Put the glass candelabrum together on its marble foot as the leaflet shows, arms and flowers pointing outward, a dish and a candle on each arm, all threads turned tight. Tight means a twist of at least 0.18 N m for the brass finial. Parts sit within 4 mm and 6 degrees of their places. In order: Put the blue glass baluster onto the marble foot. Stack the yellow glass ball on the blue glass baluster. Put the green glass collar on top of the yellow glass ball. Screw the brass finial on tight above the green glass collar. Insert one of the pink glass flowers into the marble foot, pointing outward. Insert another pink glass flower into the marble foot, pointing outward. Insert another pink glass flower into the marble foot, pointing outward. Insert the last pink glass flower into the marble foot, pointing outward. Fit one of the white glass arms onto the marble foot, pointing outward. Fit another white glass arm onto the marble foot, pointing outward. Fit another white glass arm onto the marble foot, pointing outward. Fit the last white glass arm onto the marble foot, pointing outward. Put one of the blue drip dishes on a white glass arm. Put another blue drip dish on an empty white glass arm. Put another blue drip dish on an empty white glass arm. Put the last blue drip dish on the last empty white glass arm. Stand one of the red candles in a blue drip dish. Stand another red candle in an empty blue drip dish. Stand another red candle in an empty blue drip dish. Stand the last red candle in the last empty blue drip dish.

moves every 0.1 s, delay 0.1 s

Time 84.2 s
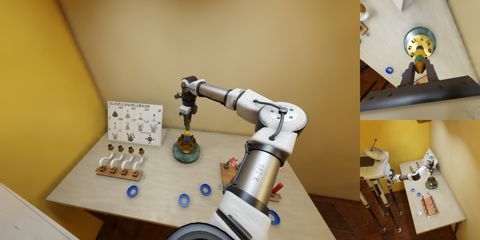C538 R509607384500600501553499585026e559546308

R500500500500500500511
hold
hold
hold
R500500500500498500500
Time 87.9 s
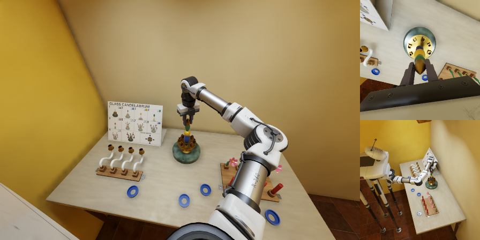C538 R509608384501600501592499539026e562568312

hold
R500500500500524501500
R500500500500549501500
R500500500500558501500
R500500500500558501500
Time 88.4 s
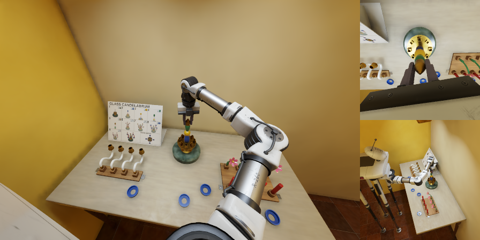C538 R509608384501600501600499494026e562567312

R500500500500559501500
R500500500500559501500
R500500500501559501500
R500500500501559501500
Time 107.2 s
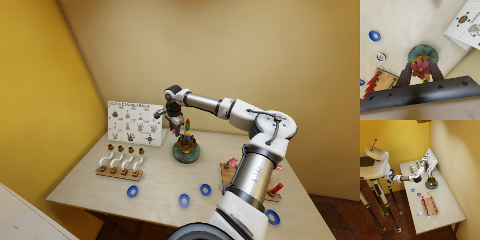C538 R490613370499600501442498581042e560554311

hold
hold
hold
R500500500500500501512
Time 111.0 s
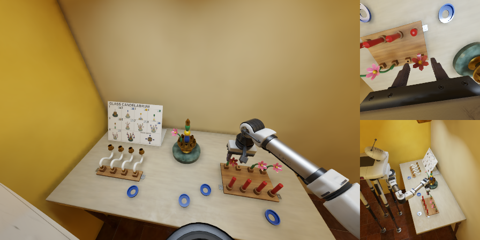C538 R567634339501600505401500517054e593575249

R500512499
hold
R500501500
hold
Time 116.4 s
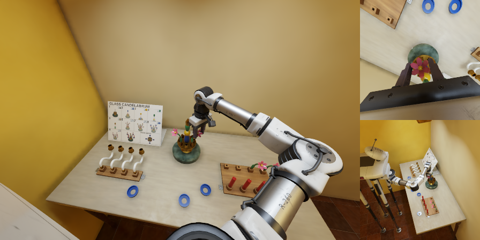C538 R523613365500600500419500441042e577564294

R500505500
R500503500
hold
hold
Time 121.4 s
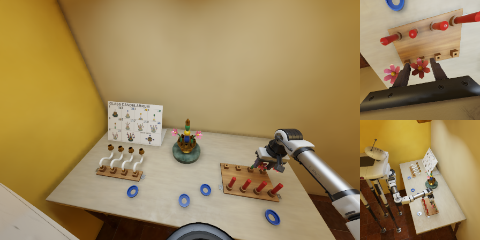C538 R602639333502600505401501517048e593580240

hold
R500500500500500500494
hold
hold
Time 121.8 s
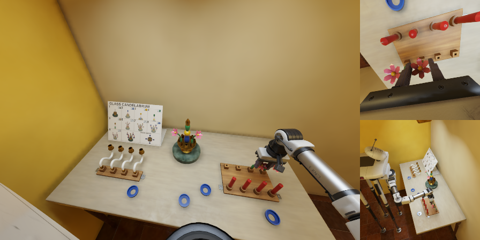C538 R602639333502600505401501517042e593580240

hold
R500500500500500500494
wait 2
R500492500
R500485499
R500480499e500495499
R499479500500499500500e501494501
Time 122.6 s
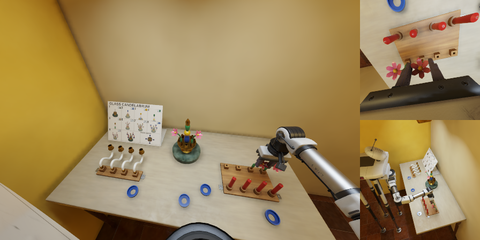C538 R602635333502600505401501517042e593579239

R493477504500494500500
R486474511500487500500
R476476520499478500500
R468479527499471500500
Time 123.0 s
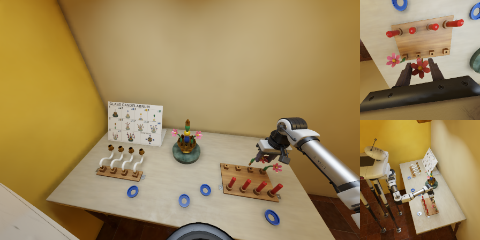C538 R598625336501600506400501504042e593576241

R463483531499467500500
R462484533499465500500
R461485534499464500500
R461486534499464500500
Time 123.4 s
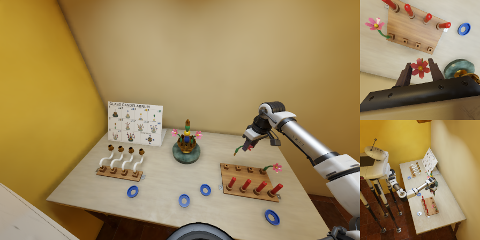C538 R582618349499600503411500455042e592571256

R461486534500464499500
R461485534500464499500
R461486534500464500500
R461487534500464500500
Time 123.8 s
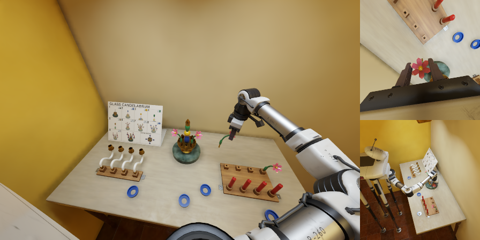C538 R565612364499600501446500416042e588568274

R461487535500464499500
R461486535500464499500
R461487534500464499500
R461488534501464499500
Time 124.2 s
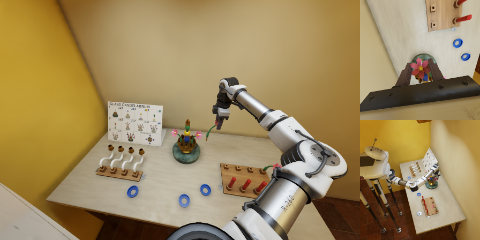C538 R548606379499600500497500400042e578564293

R462490533501466499500
R465493530501468500500
R471499525501473500500
R477505519500479500500
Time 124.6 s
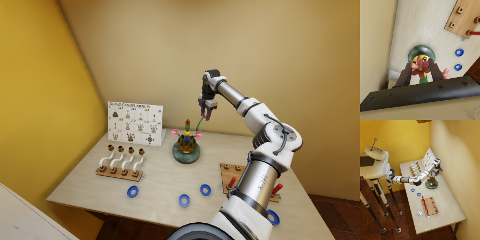C538 R533602393500600500545500411042e565562308

R486511512500487500500
R493513506500494500500
R498509502
hold
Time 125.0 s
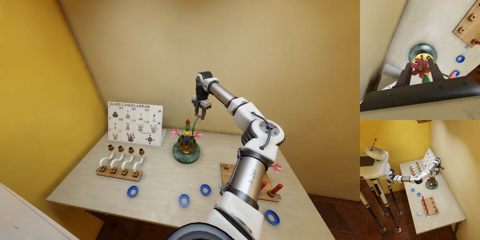C538 R527607397500600500559500419042e559564314

hold
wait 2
R499501499501499500500
R499503499
R500504500
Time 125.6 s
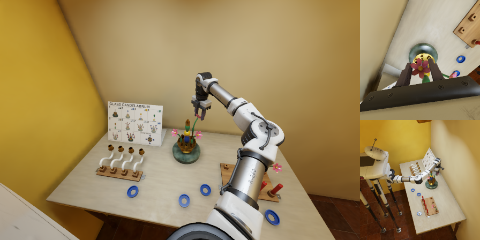C538 R527607397500600500559500420042e559564314

R501505500
R500506500
R500506500
R500506500
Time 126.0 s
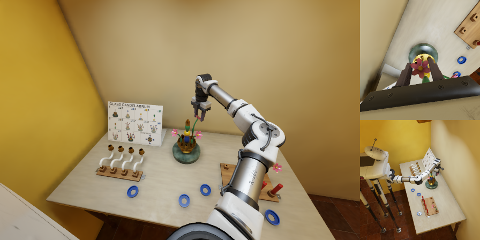C538 R527609397500600501560501420042e560565314

R500506500
R500506500
R500506500
R500506500
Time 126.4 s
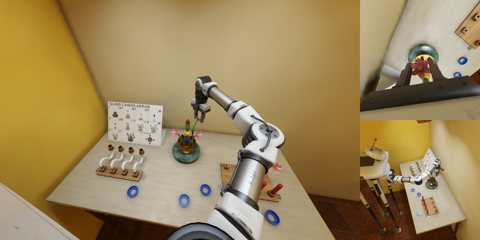C538 R527612397500600501560500420042e560567314

R500505500
R500505500
R500506500
hold
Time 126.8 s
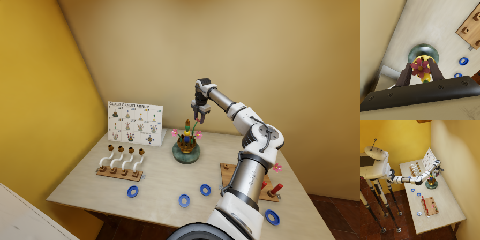C538 R527614397500600501560500420042e560568314

hold
R500500500
hold
R500500500500500500512
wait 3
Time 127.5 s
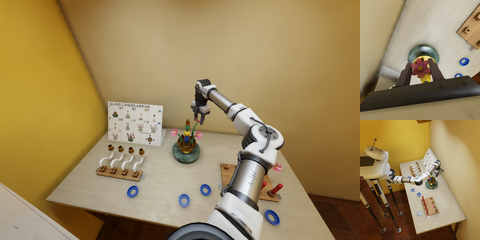C538 R527615397500600501560500420042e560569314

hold
hold
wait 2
R500490500
R500479499
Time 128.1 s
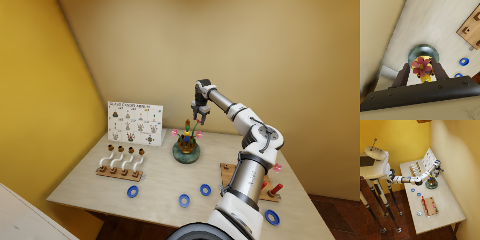C538 R527615397500600501560500420054e561569314

R499470493
R498468487
R498473485
R498481488
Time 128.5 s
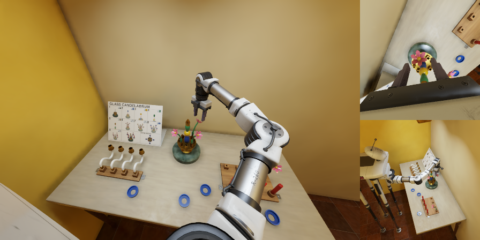C538 R527604394500600501560501420054e561563312

R499491493
hold
R500500500
hold
hold
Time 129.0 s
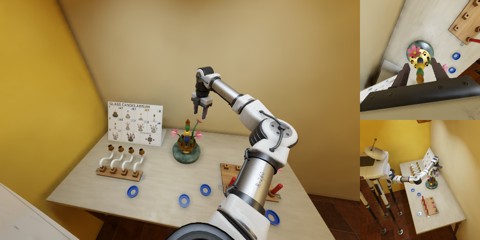C538 R526599391500600501560501420054e563560310

B504495500
B511488500
B519479500
B525472500
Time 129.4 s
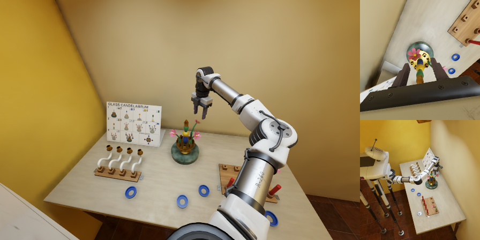C538 R526599391500600501560500420054e562560310

B529466500
B532463500
B532463500
B531465500
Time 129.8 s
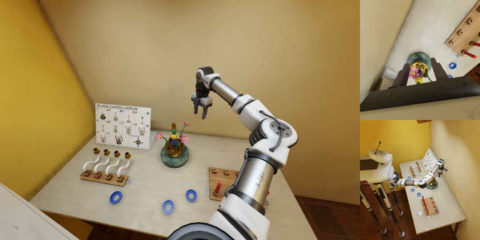C538 R526599391500600501560501420054e560560309

B527469500
B522475500
B515483500
B507492500
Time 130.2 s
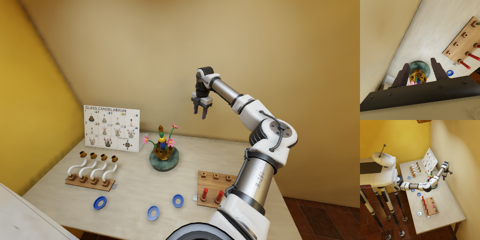C538 R526599391500600501560501420054e561560310

hold
hold
hold
hold
